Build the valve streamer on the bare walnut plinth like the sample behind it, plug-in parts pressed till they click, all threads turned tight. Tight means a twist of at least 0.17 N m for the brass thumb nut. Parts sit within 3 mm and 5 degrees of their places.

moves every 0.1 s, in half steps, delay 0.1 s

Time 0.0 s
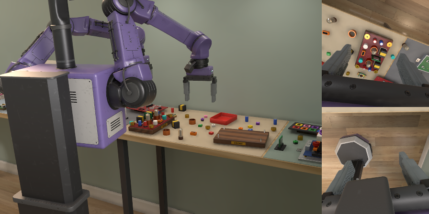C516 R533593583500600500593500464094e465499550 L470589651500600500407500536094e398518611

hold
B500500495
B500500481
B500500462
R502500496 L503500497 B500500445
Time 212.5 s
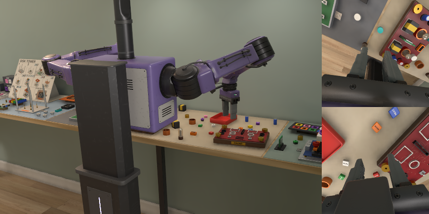C516 R569634654500600500545500411050e583546580 L448609690500600500597500477032e367563672

R373498597502472501500e439510608
R373500597500474500500e431518609
R373500597500474500500
R377506595500474500500
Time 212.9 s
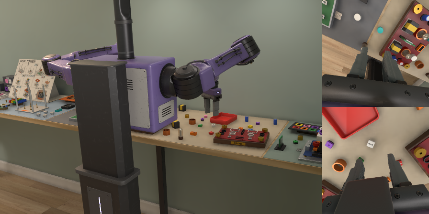C516 R550634669500600500557500418050e573548597 L448608690500600500597500477032e367563672

R384514591502476501500
R407528571502480501500e429536571
R435538550e448540550
R467534527
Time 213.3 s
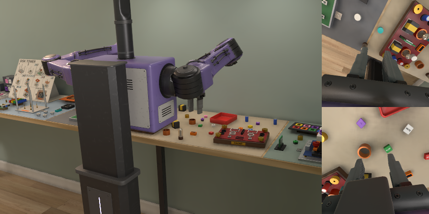C516 R533636682500600499567500426050e561552609 L448609690500600500597500477032e367564672

hold
R496508505503498500500
hold
R500500500
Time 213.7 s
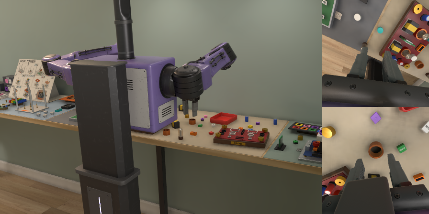C516 R530639684500600500568500427050e559555611 L448609690500600500597500477032e367564672

R502500501500500500500
hold
hold
hold
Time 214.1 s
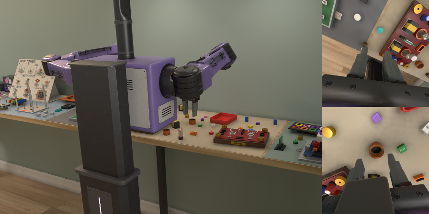C516 R530639684500600500569500427050e559555611 L448609690500600500597500477032e367564672

R504522501
R510544503500498500500
R515560504
R516560506
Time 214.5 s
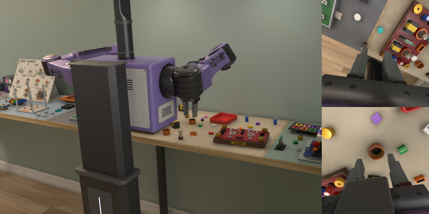C516 R530643684500600500569500427050e559557612 L448609690500600500597500477032e367564672

R510544503e499530504
Re500520503
hold
hold
